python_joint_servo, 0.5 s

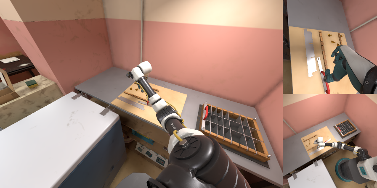R joints 37 39 85 25 -100 18, 501 -517 146, -23 5 -97, 86 -46 -23, 31, tips 16 15 107, 16 79 108, 6 43 74, -10 40 66, -21 39 60. Torso joints 358. Base. Head -45 38. Camera 67 -67 630, 53 -56 -64, -71 -70 2
arm.servo_j([0.638, 0.689, 1.483, 0.428, -1.742, 0.313])
arm.gripper.move(0.031)
arm.move_thumb(0.016, 0.015, 0.107)
arm.move_index(0.016, 0.079, 0.108)
arm.move_middle(0.006, 0.043, 0.074)
arm.move_ring(-0.010, 0.040, 0.066)
arm.move_little(-0.021, 0.039, 0.060)
torso.move(0.358)
base.move(0.000, 0.000, 0.000)
head.move(-0.794, 0.665)

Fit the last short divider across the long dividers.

arm.servo_j([0.682, 0.519, 1.456, 0.081, -1.744, 0.633])
